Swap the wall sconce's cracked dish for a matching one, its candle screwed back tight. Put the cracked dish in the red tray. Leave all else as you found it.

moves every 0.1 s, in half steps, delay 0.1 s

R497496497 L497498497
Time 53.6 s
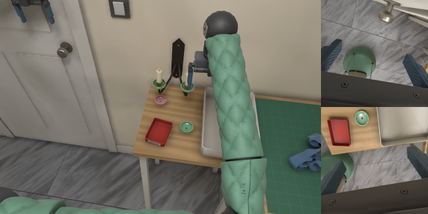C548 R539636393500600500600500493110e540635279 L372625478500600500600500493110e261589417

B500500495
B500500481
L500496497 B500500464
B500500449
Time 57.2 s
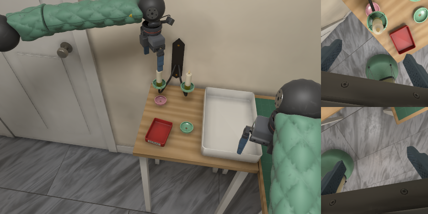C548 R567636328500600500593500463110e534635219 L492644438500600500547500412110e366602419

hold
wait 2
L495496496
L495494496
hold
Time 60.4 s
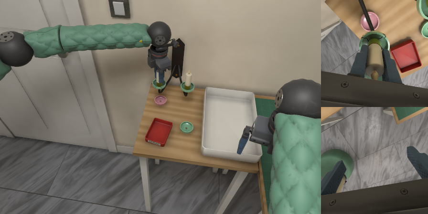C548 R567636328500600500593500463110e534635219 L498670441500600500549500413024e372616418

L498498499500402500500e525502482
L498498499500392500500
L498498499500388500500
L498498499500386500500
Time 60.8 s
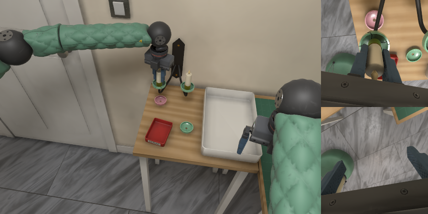C548 R567636328500600500593500463110e534635219 L498670441500600500589500454024e372614417

L498498499500386500500
L498498499500390500500
L498498499500390500500
L498498499500388500500e525498480
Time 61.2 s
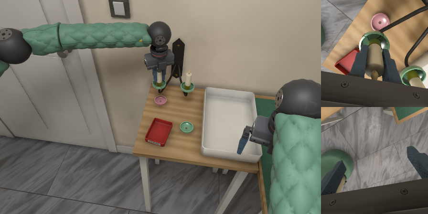C548 R567636328500600500593500463110e534635219 L498670441500600500591500542024e372613417

L498498499500388500500
L498498499500390500500
L498498499500388500500
L498496499500388500500
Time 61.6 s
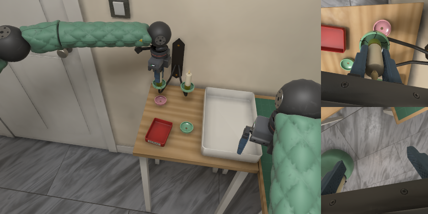C548 R567636328500600500593500463110e534635219 L498670441500600500541500591024e372610416

L498496499500388500500
L498496499500388500500
L498496499500388500500
L498496499500386500500e526498478
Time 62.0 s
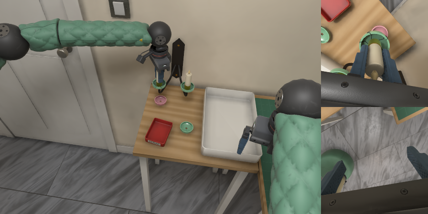C548 R567636328500600500593500463110e534635219 L498670441500600500453500588024e373608416

L498496499500390500500
L498496499500388500500
L498496499500390500500
L498496499500388500500
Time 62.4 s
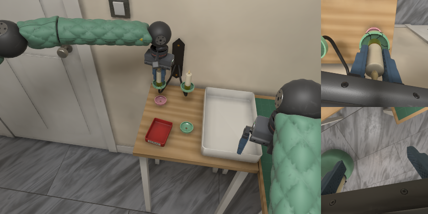C548 R567636328500600500593500463110e534635219 L498670441500600500407500537024e373604414

L498496499500388500500
L498496499500388500500
L498496499500390500500
L498496499500388500500
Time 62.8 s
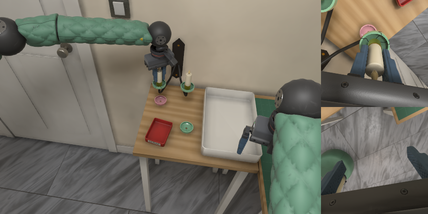C548 R567636328500600500593500463110e534635219 L498670441500600500414500449024e374601413

L498496499500392500500e530498475
L498496499500410500500
L498496499500436500500
L498496499500464500500
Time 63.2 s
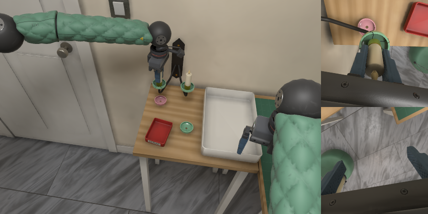C548 R567636328500600500593500463110e534635219 L498670441500600500472500404024e374597411

hold
hold
L496496498
hold
hold
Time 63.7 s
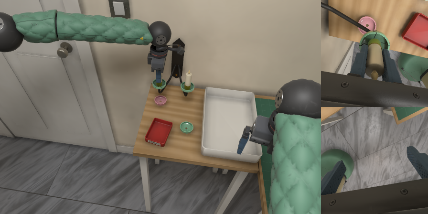C548 R567636328500600500593500463110e534635219 L498670441500600500487500401024e375596410

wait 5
L496496498500504500510
L496496498500522500508
L499496497500546500500
L499498497500576500500
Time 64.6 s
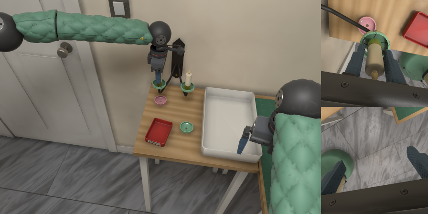C548 R567636328500600500593500463110e534635219 L498670441500600500480500402034e374596411

L498500499500598500500
L496498498500608500500
L496496498500614500500
L496496498501612498500
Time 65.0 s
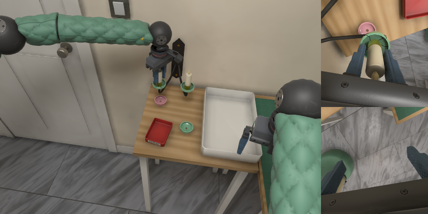C548 R567636328500600500593500463110e534635219 L498670441500600500424500435032e374600412

L496498498501610498500
L496496500500610500500
L496496498500610500500
L496498498500610500500
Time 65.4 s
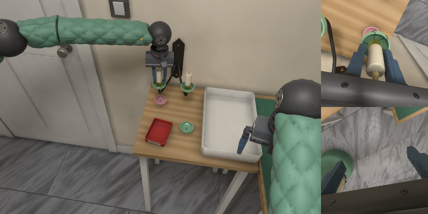C548 R567636328500600500593500463110e534635218 L498670441500600500401500512032e373604414

L496498498500610500500
L496496498500612500500
L496496498501614498500e521524491
L496498498501610498500
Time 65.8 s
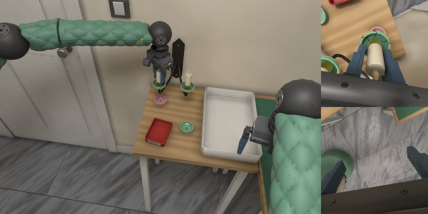C548 R567636328500600500593500463110e534635218 L498670441500600500441500581032e373607415

L496496498500614500500
L497496497500612500500
L498496499500612500500
L496498498500610500500
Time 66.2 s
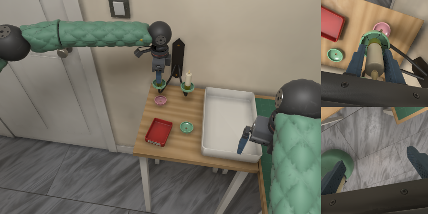C548 R567636328500600500593500463110e534635218 L498670441500600500520500598032e372609416

L497498497500612500500
L496496498500610500500
L496496498500610500500
L496496498500610500500
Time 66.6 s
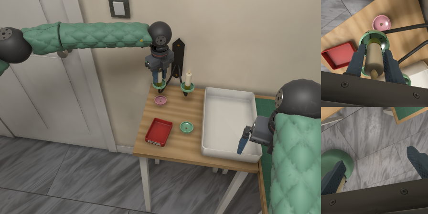C548 R567636328500600500593500463110e534635218 L498670441500600500585500552032e372612417

L496498498500612500500
L496496498500612500500
L496498498500610500500
L496496498500612500500
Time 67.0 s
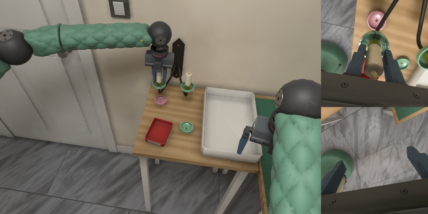C548 R567636328500600500593500463110e534635218 L498670441500600500597500474032e372614417

L496496498500610500500
L496496498500588500500
L496498498500560500487
L498496499500510500500e523506481
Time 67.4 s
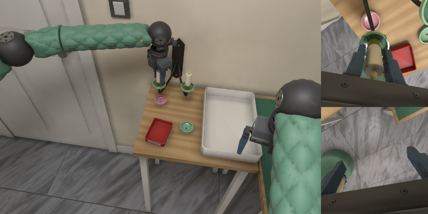C548 R567636328500600500593500463110e534635218 L498670441500600500553500415032e372616418

L498496499500464500500
L497496497500424500500
L497496497500398500500
L497494497500386500500
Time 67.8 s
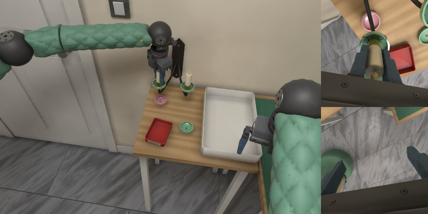C548 R567636328500600500593500463110e534635219 L498670441500600500559500420024e372615417

L497494497500386500493
L497494497500386500504
L497494497500386500500
L500492496500384500500
